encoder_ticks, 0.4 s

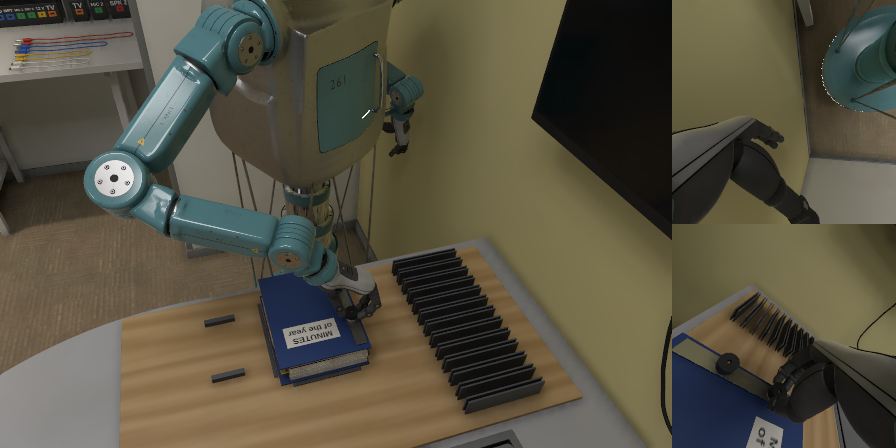R joints 3 63 -24 114 63 -44 -16, 374 -292 840, -1 0 -100, 71 70 -1, 16, tips 14 31 124, 24 62 125, 6 63 125. L joints -47 16 0 134 -4 -100 17, 15 318 786, -80 14 -59, -60 -29 75, 96, tips 15 12 123, 21 -106 124, 4 -106 125. Torso joints 355. Base. Camera 729 -795 1592, -47 59 -66, 77 63 2
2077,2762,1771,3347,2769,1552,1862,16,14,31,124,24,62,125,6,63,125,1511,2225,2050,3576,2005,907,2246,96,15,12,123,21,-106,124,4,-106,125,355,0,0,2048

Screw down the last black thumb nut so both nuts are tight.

1946,2459,1930,3482,2175,1250,2451,1,17,53,116,22,54,122,6,54,121,1513,2225,2050,3574,2006,907,2246,96,15,12,123,21,-106,124,4,-106,125,355,0,0,2048
